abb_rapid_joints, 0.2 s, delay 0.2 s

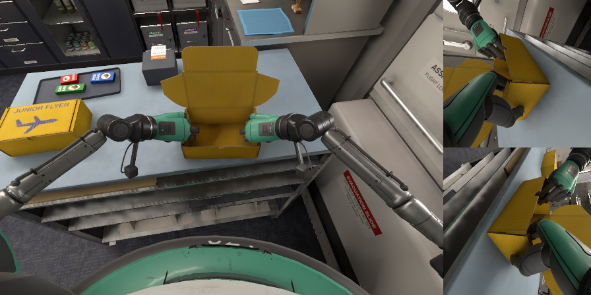R joints 18 35 -40 104 53 -48 -72, 465 -69 34, 59 1 -81, -8 100 -4, 4, tips 13 36 123, 23 55 124, 5 55 123, -10 43 54, -22 42 51. L joints 8 47 -31 109 67 -38 -76, 449 140 41, 58 -5 -81, -4 99 -9, 4, tips 15 -39 122, 23 -58 123, 6 -58 123, -10 -43 56, -22 -42 51. Torso joints 363. Base. Head 4 56. Camera 77 6 557, 54 4 -84, 7 -100 0
T_ROB_R: MoveAbsJ [18.4,35.2,-39.6,104.1,52.9,-47.9,-72.4], vmax, fine, tool0;
T_ROB_R: g_MoveTo 3.9;
T_ROB_R: Set_thumb [13.1,36.5,122.6];
T_ROB_R: Set_index [22.9,55.4,123.9];
T_ROB_R: Set_middle [5.1,55.2,122.8];
T_ROB_R: Set_ring [-10.1,43.4,54.2];
T_ROB_R: Set_little [-22.3,42.0,50.9];
T_ROB_L: MoveAbsJ [8.1,47.3,-30.9,109.1,67.3,-37.8,-76.0], vmax, fine, tool0;
T_ROB_L: g_MoveTo 4.0;
T_ROB_L: Set_thumb [14.6,-38.7,122.4];
T_ROB_L: Set_index [22.7,-57.7,123.4];
T_ROB_L: Set_middle [6.0,-57.6,123.2];
T_ROB_L: Set_ring [-10.1,-42.6,56.4];
T_ROB_L: Set_little [-22.1,-41.7,51.3];
Set_torso [362.8];
Set_base [0.0,0.0,0.0];
Set_head [3.8,56.0];

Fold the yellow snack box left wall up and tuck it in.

T_ROB_R: MoveAbsJ [18.3,34.5,-40.5,101.1,54.1,-46.9,-74.4], vmax, fine, tool0;
T_ROB_R: g_MoveTo 0.0;
T_ROB_R: Set_thumb [18.1,62.7,110.8];
T_ROB_R: Set_index [21.4,46.5,120.3];
T_ROB_R: Set_middle [5.0,47.0,118.7];
T_ROB_R: Set_ring [-9.8,43.1,55.6];
T_ROB_R: Set_little [-21.9,42.0,51.0];
T_ROB_L: MoveAbsJ [10.7,44.5,-33.8,108.4,55.3,-42.6,-69.2], vmax, fine, tool0;
T_ROB_L: g_MoveTo 0.2;
T_ROB_L: Set_thumb [16.8,-51.0,118.4];
T_ROB_L: Set_index [23.2,-55.5,123.4];
T_ROB_L: Set_middle [5.0,-47.9,118.7];
T_ROB_L: Set_ring [-10.1,-42.7,55.6];
T_ROB_L: Set_little [-21.6,-41.7,52.0];
Set_torso [361.9];
